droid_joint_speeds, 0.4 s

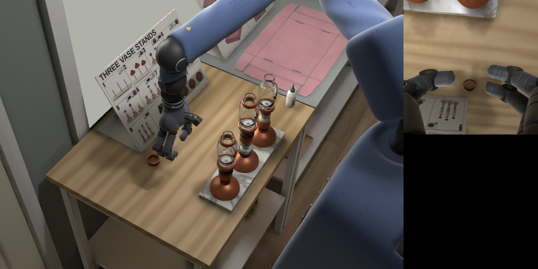R joints 103 20 -117 107 -65 7 67, 693 -16 126, -3 0 -100, -31 95 1, 48, tips 0 -36 159, 15 34 160, -15 34 160. Torso joints 772. Base. Camera -178 660 1399, 50 -45 -74, -66 -75 1

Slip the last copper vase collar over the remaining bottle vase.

[-0.22, -0.23, -0.12, -0.60, 0.15, 0.04, -0.31, 0.68, 0.000, 0.000, 0.000, 0.000, 0.000, 0.000, 0.000, 0.000, 0.000, -0.004, 0.000, 0.000, 0.000]
